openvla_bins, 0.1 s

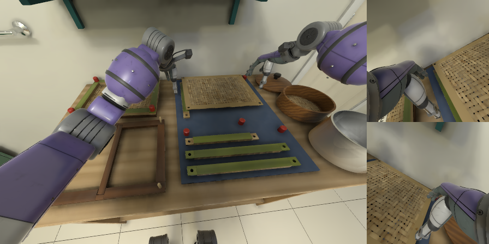R 324 -194 554, -14 65 75, -13 -76 64, 92, tips 15 -7 124, 24 100 125, 6 101 125, -10 41 66. L -39 -171 555, 13 62 77, 11 76 -64, 92, tips 15 7 124, 21 -100 126, 4 -100 125, -12 -101 122. Base. Head -5 50. Camera 383, 0 -64 -77

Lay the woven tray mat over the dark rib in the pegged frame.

134 133 139 129 130 132 243 128 128 128 128 128 128 128 128 128 128 128 128 129 129 130 128 128 128 244 128 128 128 128 128 128 128 128 128 128 128 128 128 128 128 128 128
